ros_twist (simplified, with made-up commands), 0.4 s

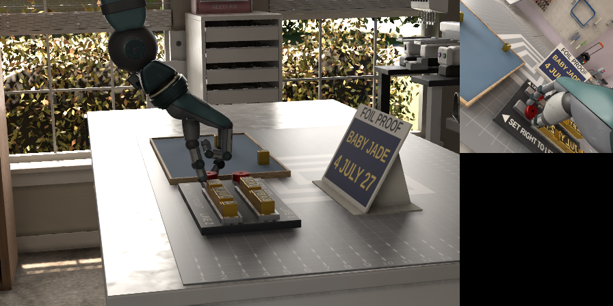R 79 -549 48, 0 0 -100, 1 -100 0, 1, tips 1 36 125, 30 60 125, 7 43 70. Base. Camera -1122 -360 348, 96 -18 -22, -19 -98 -2

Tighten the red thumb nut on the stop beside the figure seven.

twist: {linear: {x: 0.000, y: 0.000, z: 0.000}, angular: {x: 0.00, y: 0.00, z: 0.00}}
gripper: {position: 0.000}
thumb: {thumb_x: 0.016, thumb_y: -0.003, thumb_z: -0.002}
index: {index_x: -0.007, index_y: 0.001, index_z: -0.002}
middle: {middle_x: 0.000, middle_y: 0.000, middle_z: 0.000}
cmd_vel: {linear: {x: 0.000, y: 0.000}, angular: {z: 0.000}}
